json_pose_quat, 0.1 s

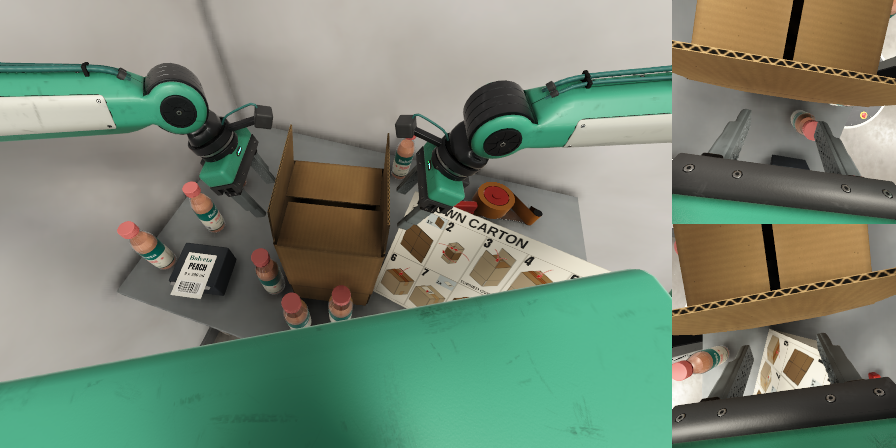R 401 -190 318, 10 34 -93, 96 -27 0, 70. L 471 66 319, -9 -34 -94, -96 28 0, 69. Base. Head -10 58. Camera 123 -13 748, 51 -9 -85, -17 -99 0
{"right": {"position": [0.401, -0.190, 0.318], "rotation": [0.108, -0.782, -0.597, -0.146], "gripper": 0.070}, "left": {"position": [0.471, 0.066, 0.319], "rotation": [0.140, 0.591, -0.787, 0.108], "gripper": 0.069}, "base": [0.000, 0.000, 0.000], "head": [-0.173, 1.018]}

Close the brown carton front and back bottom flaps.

{"right": {"position": [0.406, -0.180, 0.304], "rotation": [0.106, -0.782, -0.597, -0.144]}, "left": {"position": [0.470, 0.063, 0.307]}}
